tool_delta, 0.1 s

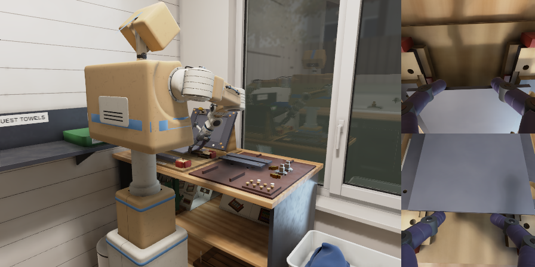R -37 371 1424, -46 79 40, 65 -1 76, 60, tips 0 -39 146, 0 38 147. L -255 370 1617, 20 96 -17, 65 0 76, 60, tips 0 39 146, 0 -38 147. Base. Camera 1310, 0 19 98, 100 0 0

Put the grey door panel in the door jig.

R504500501500501500502t500499499i500501501 L497500500500500501501t500500499i500499500 B500500500
